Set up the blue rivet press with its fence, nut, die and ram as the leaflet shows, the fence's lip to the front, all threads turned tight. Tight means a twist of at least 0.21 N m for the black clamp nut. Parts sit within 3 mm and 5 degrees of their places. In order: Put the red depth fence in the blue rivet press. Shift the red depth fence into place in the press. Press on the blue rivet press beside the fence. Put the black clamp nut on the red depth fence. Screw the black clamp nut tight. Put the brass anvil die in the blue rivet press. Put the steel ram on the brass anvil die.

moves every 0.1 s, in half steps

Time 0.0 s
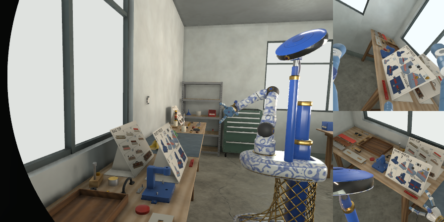C505 R610535646452507413413500549142t500418647i571541647m429541647e707492672

Rt500501500i499499500m501499500
Rt500502500i495497501m505497501
Rt500521506i495497501m505497501
Rt500529507i494497501m506497501
Rt500529505i494497500m506497500
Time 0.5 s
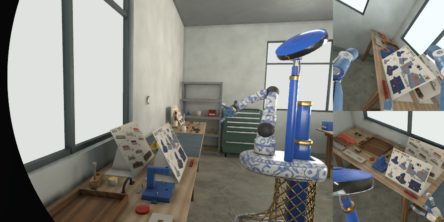C505 R610535646452507413413500549123t500441653i564537648m436537648e707492672

Rt500530502i494497500m506497500
Rt500529499i494497500m506497500
Rt500530496i494496500m506496500
Rt500530491i494496499m506496499
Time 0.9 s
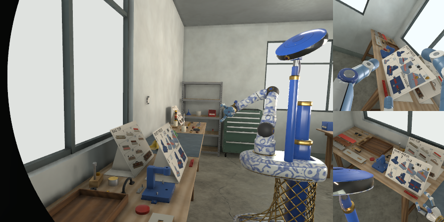C505 R610535646452507413413500549086t500478651i557533648m443533648e707492672

Rt500530487i494496499m506496499
Rt500526485i495497499m505497499
hold
hold
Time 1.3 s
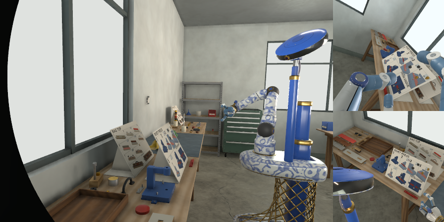C505 R610535646452507413413500549067t500507636i551529647m449529647e707492672

hold
R500496500
R500484500e500484500
R500470500e499468502
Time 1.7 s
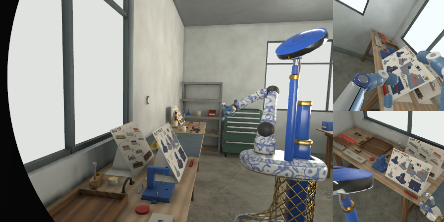C505 R610532646451507413413500549068t500508635i551529647m449529647e707491671

R500458500t500502496e500458500
R500450500e502456494
R500450500e502456494
R500456500t500501497e500460500
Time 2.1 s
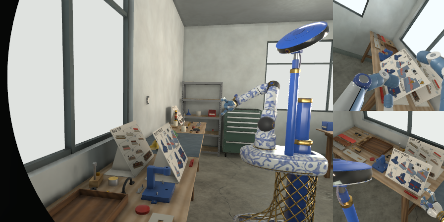C505 R610522646451508413413500549069t500510631i551529647m449529647e707481671

R500458500t500501497e500460500
R500460500t500501497e500460500
R500462500t500501498e499460502
R500460500e499460502
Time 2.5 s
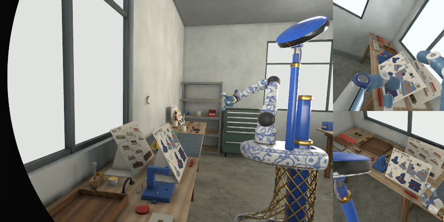C505 R610513646451508413413500549070t500512628i551529647m449529647e707472671

R500458500e502460501
R501460498e500460500
R500468500e498462506
R500482500t500500501e499472508
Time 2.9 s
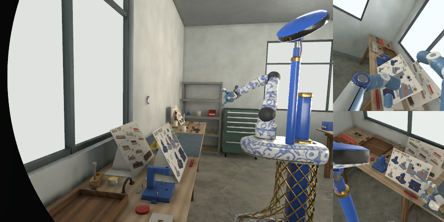C505 R610506646451507413413500549070t500512627i551529647m449529647e707464671

R500494500
Rt500499502
hold
Rt500499502
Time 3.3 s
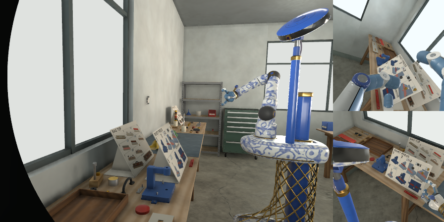C505 R610505646452507413413500549070t500511630i551529647m449529647e707462672

Rt500500501
Rt500501498 B500501500
Rt500501497 B502506500
Rt500501497 B504513500
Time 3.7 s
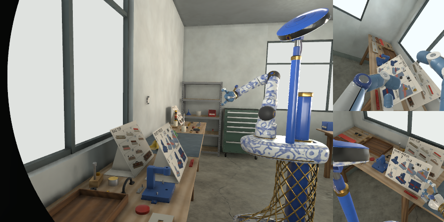C505 R609505645451507413413500549070t500512628i551529647m449529647e706462671

B505520500
Rt500500499 B507527500
B509534500
B510539501
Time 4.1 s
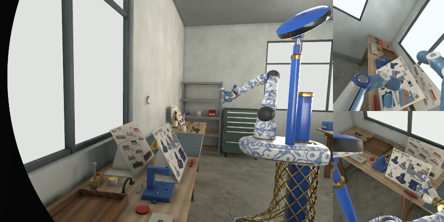C505 R602505633452507413413500549070t500512626i551529647m449529647e700462660

B511545501
Rt500500501 B513550500
B515555500
B515559501
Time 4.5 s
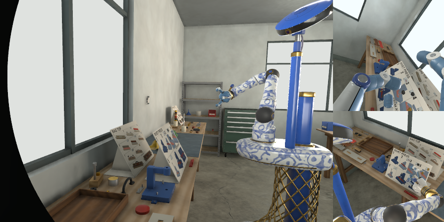C505 R590505613452507413413500548070t500512627i551529647m449529647e688462641

Rt500500501 B516561501
Rt500499501 B517563500
Rt500499502 B517564500
B517565500
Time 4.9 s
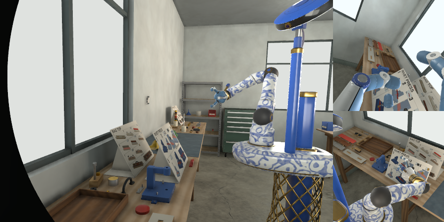C505 R578505591452507413412500548070t500512629i551529647m449529647e674462617

B517565501
Rt500501498 B516563501
Rt500501497 B516561500
B515558500
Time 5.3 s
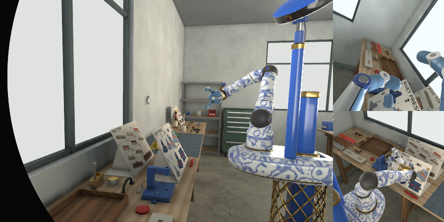C505 R562505563452508413412500548070t500512627i551529647m449529647e660462592

B514554501
B513550501
B512545500
B510540500
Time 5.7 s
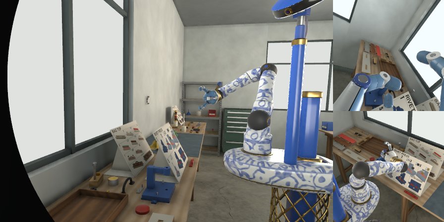C505 R551505544452508413412500548070t500512627i551529647m449529647e648462572

B508533500
Rt500500501 B507527500
B505520500
B503512500
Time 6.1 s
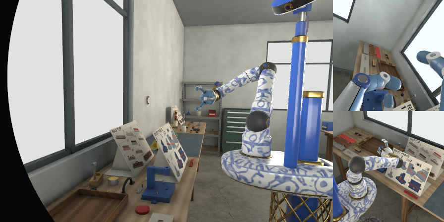C505 R545505534452508413412500548070t500512627i551529647m449529647e642462561

Rt500500501 B502505500
Rt500499501
Rt500499502
Rt500499502
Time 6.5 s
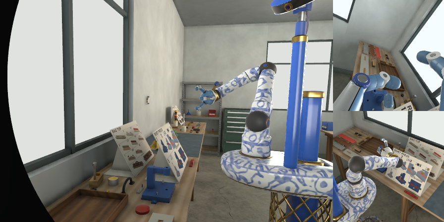C505 R545505534452507413412500548070t500511629i551529647m449529647e641462560

Rt500500501
Rt500501498
Rt500501497
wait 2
Rt500500499
hold
R500506504508502497500
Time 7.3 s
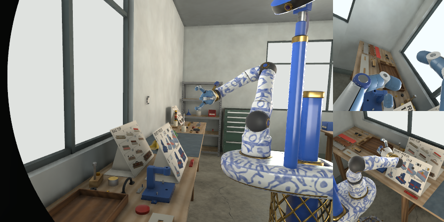C505 R545505534452507413412500548070t500512626i551529647m449529647e641462560

R499514513518504493500
R497526521534508487500t500500501
R495542531550512480500
R492554538563516475500t500500501
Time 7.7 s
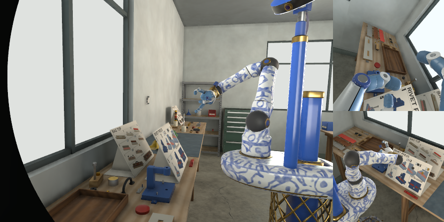C505 R544512539449533421415496553070t500512627i551529647m449529647e638456549

R491560544574518471500t500500501
R491564546577518468500t500499502e491478422
R490568548577518468500e499488443
R490568548579518469500t500499502
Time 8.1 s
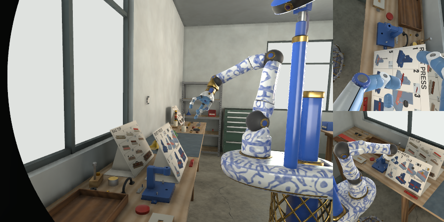C505 R543528550455580460420484558070t500512629i551529647m449529647e634450531

R489570545579516469500t500500501
R489576545574510467500t500501498
R491586546565502465500t500501497
R492600547556494461500
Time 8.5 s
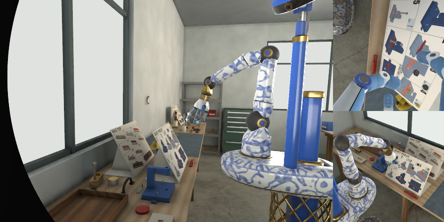C505 R542546562477597511418475551070t500512628i551529647m449529647e621447523

R496606549548486460500
R504606556535482474500t500500499
R512600562523480493500
R522578555511482509500
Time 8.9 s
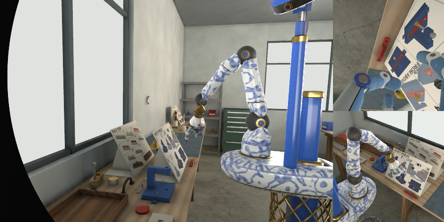C505 R544569576493593535408480533070t500512626i551529647m449529647e594449524

R520552544500486520500
R519538541496486524500t500500501
R519536546496488524500
R522538549494488528500t500500501
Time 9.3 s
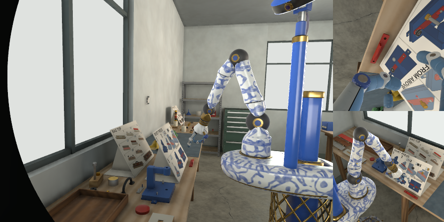C505 R547580585475592532409467525070t500512627i551529647m449529647e589451534

R523538552493486532500t500499501e510522596
R524538550491486535500t500499502
R522542545489484535500
R521552546490486533500t500500502e509560618
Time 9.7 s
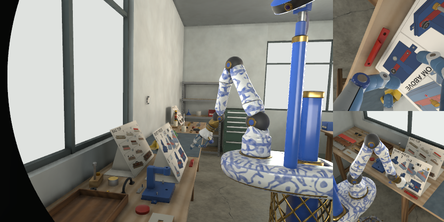C505 R550587593454586523416449519070t500512628i551529647m449529647e591458556

R517566545491488531500e511578625
R508560532493492521500t500501498
R500544515
R498524504
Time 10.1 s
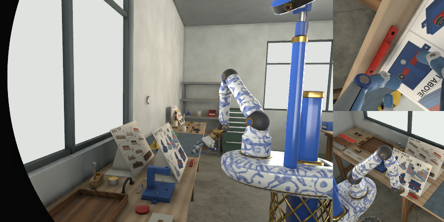C505 R552600600437577513425436517070t500512629i551529647m449529647e592472575

R500510500t500500499
Rt500500499
hold
Rt500500499
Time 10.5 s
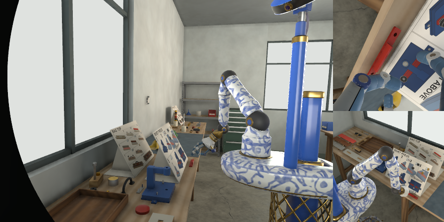C505 R552602600437577514425436517070t500512627i551529647m449529647e591473576

R499508502t500500498
R498520504t500500499
R496534505502500501500
R495548507
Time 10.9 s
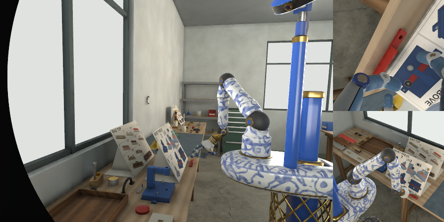C505 R551608601437576514425435516070t500513625i551529647m449529647e589477580

R497550507
R498542504t500500501
R500530500
R500518500t500499502
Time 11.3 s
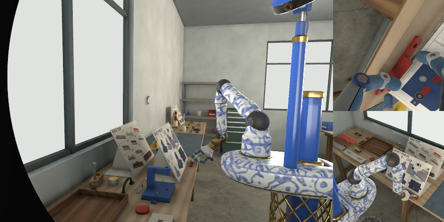C505 R551616602437576514425435516070t500512626i551529647m449529647e587486585

R501508498t500500501
Rt500500498
R500500500t500500499
Rt500500499
Rt500500498i496498500m504498500
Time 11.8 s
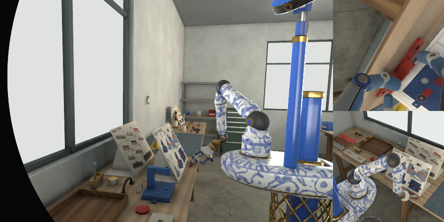C505 R551617602437576514425435516070t500512626i551529647m449529647e586487586

Ri489494500m511494500
Rt500500499
Ri491495501m509495501
Ri492495500m508495500
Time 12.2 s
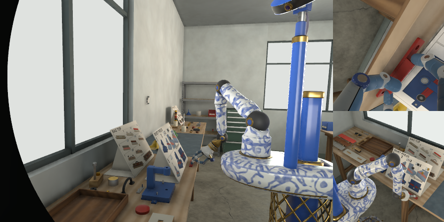C505 R551617602437576514425435516057t500512624i543524647m458524647e586487586

Ri491495500m509495500
Ri492496500m508496500
Rt500500501i492497500m508497500
hold
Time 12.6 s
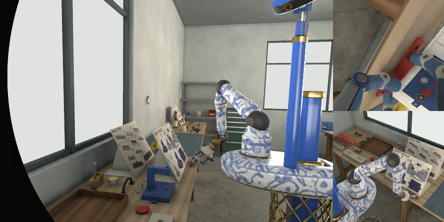C505 R551616602437576514425435516056t500512625i542523648m458523648e586487586

Rt500500501
Rt500500501
hold
hold
R500496500
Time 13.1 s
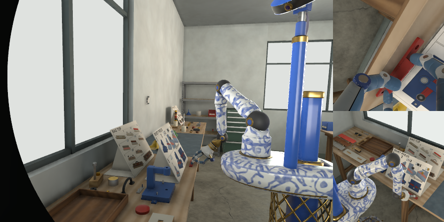C505 R551616602437576514425435516056t500512626i542523648m458523648e586487586

R500488500
R500476500
R501466498
R500462500
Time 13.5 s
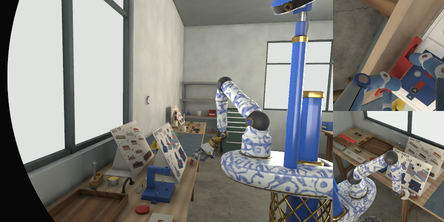C505 R551611602437576514425436516055t500512626i542522648m458521648e588482583

R500462500500498500500
R500472500
R500482500
R500492500
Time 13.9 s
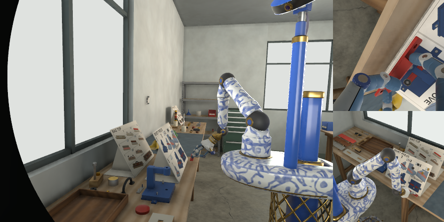C505 R551605602437577514425436516055t500512626i542522648m458521648e590477579

hold
hold
R492494492501500498500
R484486482502502496500
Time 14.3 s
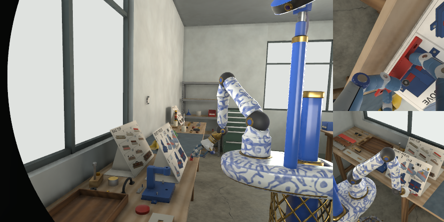C505 R550604601438577514425436516055t500512626i542522648m458521648e589476578

R471474466501504494500
R461464450501504492500
R450456434503504488500
R442452422503506484500
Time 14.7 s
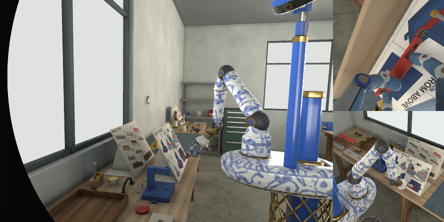C505 R541596589445581518420442517055t500512626i542522648m458521648e584467565

R445456412504506482500
R450462404502506481500
R456470400501506478500
R461476395499506478500
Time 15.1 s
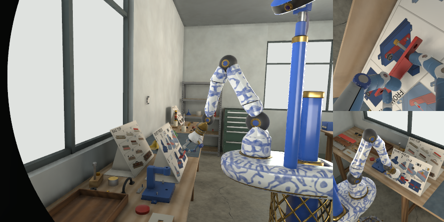C505 R532590572457588521414453520055t500512626i542522648m458521648e579457541

R465482391497504481500
R471486391496500485500
R478490390493498490500
R484496388492496499500
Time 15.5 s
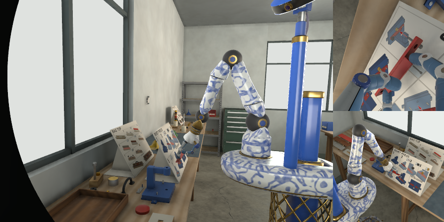C505 R526586545467593519410464522055t500512626i542522648m458521648e578454520

R487502390490494502500
R487506390488492503500
R488510388488490503500
R489514390487490505500
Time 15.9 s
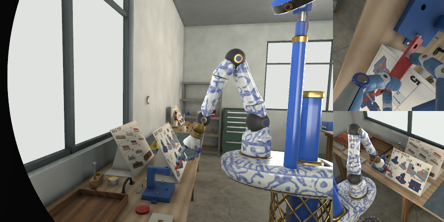C505 R523588521464593510409463520055t500512626i542522648m458521648e578455510

R487518390487492505500
R487522391487492510500
R491534391495496522500
R493544401504500537500
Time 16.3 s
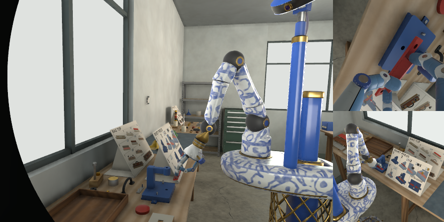C505 R519595498453588505414453519055t500512626i542522648m458521648e573459499

R473544427512504542500
R447538457515506540500e473582383
R436530483512506527500
R437520499506504516500
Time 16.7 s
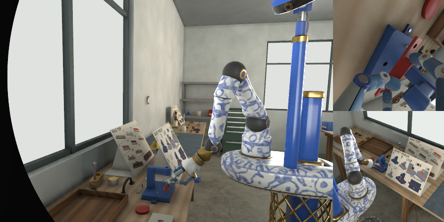C505 R507602490434574515428432516055t500512626i542521648m458521648e567475476

R452512510
R470506509500500504500
R486502503
R496500500
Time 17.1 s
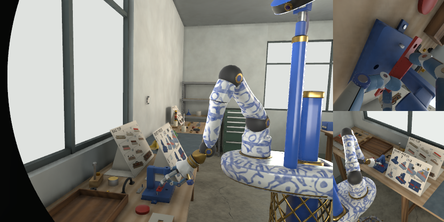C505 R502603492432572516430430516055t500512626i542521648m458521648e563479476

hold
hold
R498500505
R496500509501500498500
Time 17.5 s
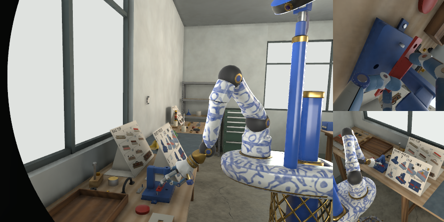C505 R501603492432572516430431516055t500512626i542521648m458521648e563479476

R493502516501498498500
R490504522501498498500
R489506519
R493508512501500498500
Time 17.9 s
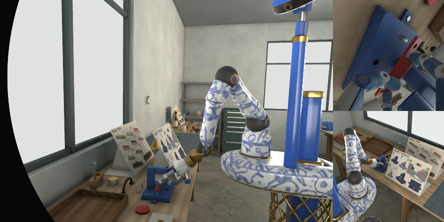C505 R499605496433573515429431515055t500512626i542521648m458521648e560479479

hold
hold
hold
R500500500
R501504498
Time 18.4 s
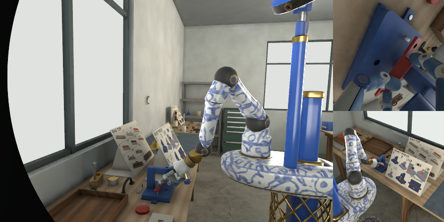C505 R499605497434573516428432515055t500512626i542521648m458521648e559480479

R501506498
R500508500
R500510500
R500514500
